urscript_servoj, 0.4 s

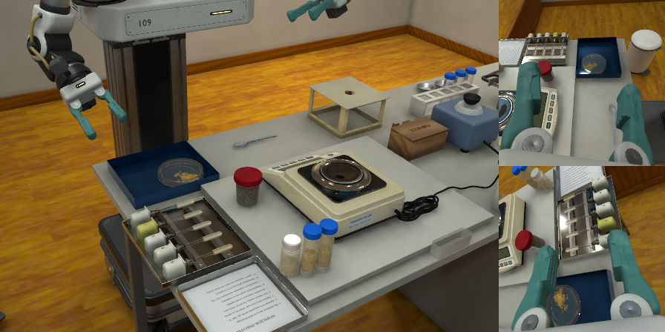R joints 15 44 -22 133 -53 -66 -144, 433 -306 202, 82 22 -53, 7 -95 -29, 47. L joints 69 40 49 118 -143 -65 -152, 397 154 335, 5 -92 -38, -95 7 -30, 72. Torso joints 731. Camera 1298 -547 657, -71 46 -53, 52 85 3
servoj([0.2655, 0.7651, -0.3838, 2.3128, -0.9315, -1.1451, -2.5110]) # right
rq_move(89) # right
servoj([1.2009, 0.7035, 0.8624, 2.0640, -2.4890, -1.1343, -2.6573]) # left
rq_move(0) # left
set_torso([0.731])

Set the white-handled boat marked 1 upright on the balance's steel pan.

servoj([0.1345, 1.0236, -0.3291, 2.0108, -0.8539, -0.8636, -2.4931]) # right
servoj([1.2028, 0.7029, 0.8629, 2.0655, -2.4890, -1.1355, -2.6587]) # left
